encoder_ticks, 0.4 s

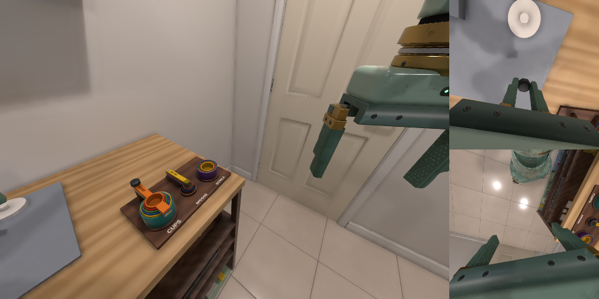R joints 145 39 -90 112 -95 127 -148, 384 -149 278, 0 0 -100, 0 100 0, 110. L joints 105 103 -73 104 -139 138 9, 337 574 126, 0 1 -100, 86 -51 0, 24. Torso joints 220. Base. Camera 207 14 412, 82 13 -55, 15 -99 0
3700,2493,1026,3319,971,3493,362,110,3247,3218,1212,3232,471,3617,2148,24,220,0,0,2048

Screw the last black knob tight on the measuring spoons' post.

3700,2493,1026,3319,971,3493,363,110,3279,3074,1176,3271,503,3600,2697,0,220,0,0,2048
